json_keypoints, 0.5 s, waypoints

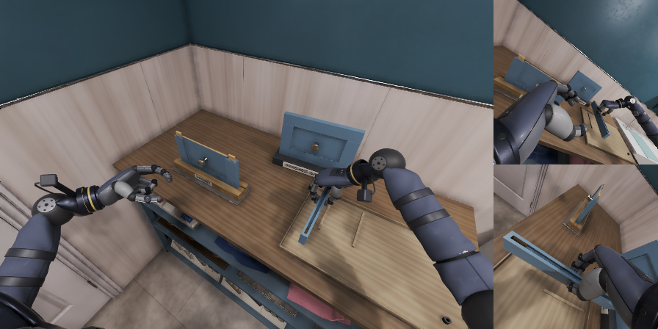R 594 -84 125, 0 0 -100, 29 96 0, 14, tips 15 31 124, 24 60 125, 6 60 125, -10 40 58, -21 40 53. L 410 323 259, 14 -97 -19, -99 -12 -12, 46, tips 15 -16 124, 24 -77 125, 7 -77 126, -10 -40 66, -22 -39 59. Base. Head 16 43. Camera 130 23 666, 70 20 -68, 28 -96 0
{"right": {"points": [594.0, -83.7, 245.4, 589.4, -100.3, 125.4, 599.4, -67.9, 125.4], "thumb": [15.5, 30.9, 123.8], "index": [23.6, 59.7, 125.3], "middle": [6.1, 59.9, 124.9], "ring": [-9.5, 40.1, 58.1], "little": [-21.2, 39.8, 52.9]}, "left": {"points": [393.4, 439.4, 282.8, 377.5, 319.1, 255.4, 442.4, 326.7, 263.5], "thumb": [15.1, -16.2, 124.4], "index": [23.8, -76.8, 125.3], "middle": [6.5, -77.4, 125.6], "ring": [-9.8, -39.8, 65.6], "little": [-21.7, -38.9, 59.2]}, "base": [0.0, 0.0, 0.000], "head": [0.281, 0.752]}

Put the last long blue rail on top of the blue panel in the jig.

{"right": {"points": [592.8, -88.8, 252.1, 588.1, -92.3, 131.8, 594.5, -73.1, 132.7], "thumb": [17.4, 49.1, 118.1], "index": [21.7, 48.8, 121.4], "middle": [6.1, 51.7, 121.4], "ring": [-10.3, 42.6, 56.0], "little": [-21.3, 41.1, 50.9]}, "left": {"points": [400.8, 424.9, 285.5, 388.3, 304.9, 259.4, 444.7, 310.9, 268.1], "thumb": [15.2, -21.2, 123.9], "index": [23.7, -73.3, 125.3], "middle": [6.5, -73.9, 125.1], "ring": [-9.9, -40.0, 64.9], "little": [-21.5, -38.9, 59.4]}}
